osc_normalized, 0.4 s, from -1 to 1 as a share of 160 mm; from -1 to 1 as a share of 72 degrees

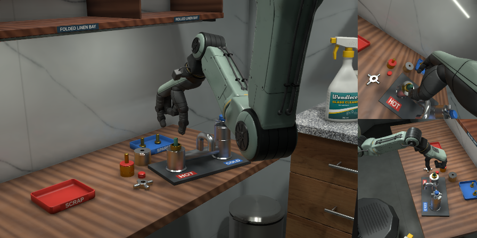R 480 -292 147, 1 0 -100, 94 -34 1, 39, tips 19 17 149, 20 98 150, 8 53 90, -13 49 79. Camera -122 720 517, 48 -83 -29, -87 -49 -1

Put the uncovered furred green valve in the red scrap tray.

[-0.042, -0.032, 0.023, 0.001, -0.001, 0.010, 0.69, -0.001, 0.066, 0.000, 0.000, -0.085, 0.000, 0.000, 0.000, 0.000, 0.000, 0.000, 0.000]
